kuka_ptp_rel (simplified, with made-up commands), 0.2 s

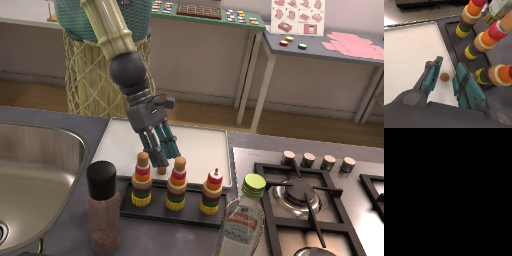R joints 125 9 14 95 19 1 131, 908 -129 64, 52 24 -82, 43 -90 0, 34. Torso joints 719. Base. Camera 1476 -419 592, -70 44 -56, 46 88 11

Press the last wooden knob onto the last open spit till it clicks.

PTP_REL {A1 -0.45, A2 -0.05, A3 0.11, A4 -0.31, A5 0.03, A6 0.12, A7 -0.07}
